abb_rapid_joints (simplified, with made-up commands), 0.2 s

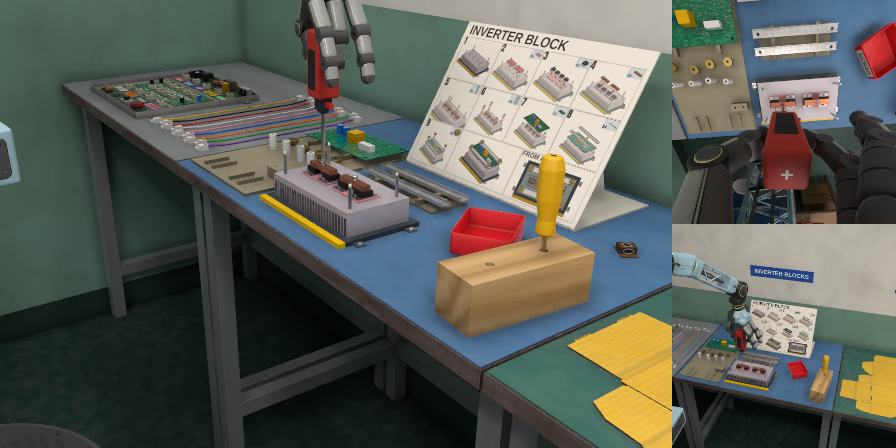R joints 12 21 -11 105 3 54 79, 634 -219 235, -1 -2 -100, -22 -98 2, 35, tips 0 -29 175, 30 94 177, 0 29 177, -30 94 176. Torso joints 461. Base. Camera -87 -1140 457, 58 71 -40, 78 -63 0
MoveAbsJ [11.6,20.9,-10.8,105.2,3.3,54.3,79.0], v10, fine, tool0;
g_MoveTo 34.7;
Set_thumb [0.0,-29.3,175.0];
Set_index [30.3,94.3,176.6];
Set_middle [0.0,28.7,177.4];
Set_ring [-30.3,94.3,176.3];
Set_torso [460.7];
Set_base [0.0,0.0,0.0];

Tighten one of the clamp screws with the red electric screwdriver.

MoveAbsJ [11.6,21.2,-10.8,105.4,3.3,54.0,79.0], v10, fine, tool0;
g_MoveTo 20.0;
Set_thumb [0.0,-0.4,163.4];
Set_index [30.3,94.8,176.3];
Set_middle [0.0,-14.2,157.4];
Set_ring [-30.3,94.1,176.1];
Set_base [-0.1,0.0,0.0];
